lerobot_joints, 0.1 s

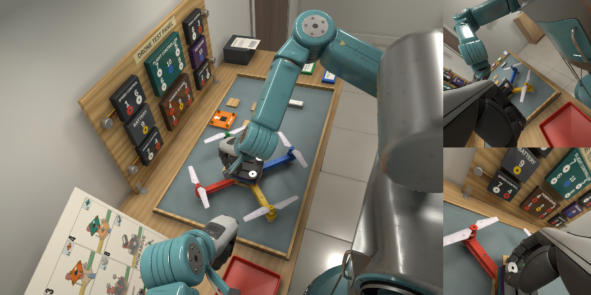R joints 127 11 -112 110 74 -89 129, 516 -54 100, 0 0 -100, 86 -50 0, 14, tips 15 32 124, 24 61 125, 6 61 125. L joints 133 71 -104 128 124 -62 -33, 396 195 182, 0 0 -100, -8 100 0, 0, tips 21 -44 80, 17 -47 124, 6 -43 74. Torso joints 170. Base. Camera 234 378 778, 38 -54 -75, -88 -47 -11
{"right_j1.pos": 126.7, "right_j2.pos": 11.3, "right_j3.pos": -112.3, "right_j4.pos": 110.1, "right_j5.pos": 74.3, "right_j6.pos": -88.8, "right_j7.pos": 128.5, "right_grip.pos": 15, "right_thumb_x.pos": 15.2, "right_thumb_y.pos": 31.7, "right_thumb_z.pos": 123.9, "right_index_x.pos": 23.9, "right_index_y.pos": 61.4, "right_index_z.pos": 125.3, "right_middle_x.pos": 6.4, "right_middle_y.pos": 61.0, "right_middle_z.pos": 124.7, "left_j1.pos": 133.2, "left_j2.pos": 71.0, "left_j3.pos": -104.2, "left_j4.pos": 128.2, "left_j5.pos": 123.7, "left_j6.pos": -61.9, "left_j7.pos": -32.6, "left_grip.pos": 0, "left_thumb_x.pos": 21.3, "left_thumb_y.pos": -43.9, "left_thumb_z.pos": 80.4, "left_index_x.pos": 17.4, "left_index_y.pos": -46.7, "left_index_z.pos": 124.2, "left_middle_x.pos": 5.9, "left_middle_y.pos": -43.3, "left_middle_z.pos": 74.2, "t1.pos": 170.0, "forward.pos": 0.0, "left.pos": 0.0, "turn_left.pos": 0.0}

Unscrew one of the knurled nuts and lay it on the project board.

{"right_j1.pos": 128.2, "right_j2.pos": 21.4, "right_j3.pos": -114.1, "right_j4.pos": 119.2, "right_j5.pos": 63.3, "right_j6.pos": -72.9, "right_j7.pos": 105.8, "right_grip.pos": 0, "right_thumb_x.pos": 16.2, "right_thumb_y.pos": 42.5, "right_thumb_z.pos": 120.9, "right_index_x.pos": 22.9, "right_index_y.pos": 54.7, "right_index_z.pos": 123.4, "right_middle_x.pos": 6.3, "right_middle_y.pos": 57.8, "right_middle_z.pos": 123.4, "left_j1.pos": 133.4, "left_j2.pos": 71.0, "left_j3.pos": -104.1, "left_j4.pos": 128.3, "left_j5.pos": 123.7, "left_j6.pos": -62.0, "left_j7.pos": -32.5, "left_grip.pos": 0, "left_thumb_x.pos": 21.9, "left_thumb_y.pos": -43.6, "left_thumb_z.pos": 79.8, "left_index_x.pos": 16.7, "left_index_y.pos": -48.0, "left_index_z.pos": 124.9, "left_middle_x.pos": 5.9, "left_middle_y.pos": -43.3, "left_middle_z.pos": 74.1, "t1.pos": 169.1, "forward.pos": 0.0, "left.pos": 0.0, "turn_left.pos": 0.0}
